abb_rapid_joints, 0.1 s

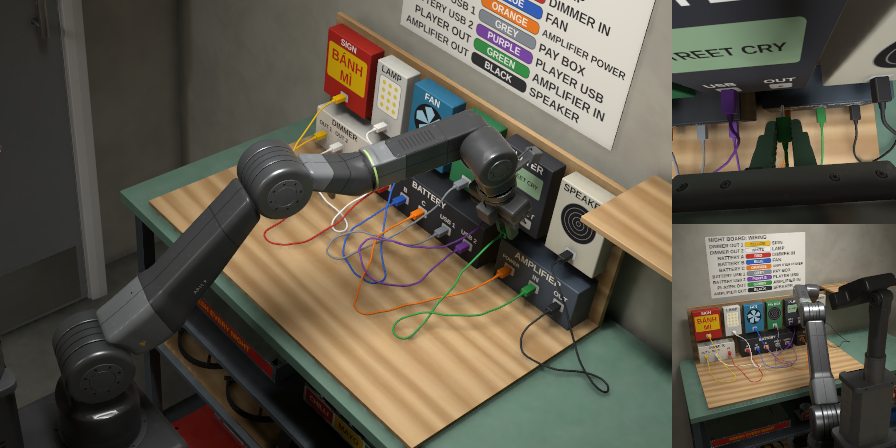R joints 15 53 27 7 75 -17, 797 -238 173, 43 1 -90, 2 -100 0, 15. Torso joints 310. Base. Camera -457 -1137 1357, 53 58 -63, 77 -63 7
MoveAbsJ [15.1,53.2,26.5,7.2,75.5,-16.6], vmax, fine, tool0;
g_MoveTo 14.9;
Set_torso [310.3];
Set_base [0.0,0.0,0.0];

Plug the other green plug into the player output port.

MoveAbsJ [14.9,54.7,23.6,6.9,77.2,-15.9], vmax, fine, tool0;
g_MoveTo 0.0;
